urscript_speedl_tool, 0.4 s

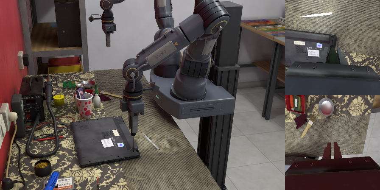R -186 514 1836, 0 100 0, -24 0 97, 8. L -29 618 1093, 1 100 0, 33 0 -95, 26. Base. Camera 747, 0 41 91, 100 -1 0

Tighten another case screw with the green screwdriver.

speedl(in_tool([0.000, 0.000, 0.000, 0.00, 0.00, 0.00]), a=5) # right
rq_move(235) # right
speedl(in_tool([0.000, 0.000, 0.000, 0.00, 0.00, 0.01]), a=5) # left
rq_move(255) # left
set_base([0.000, 0.000, 0.000])
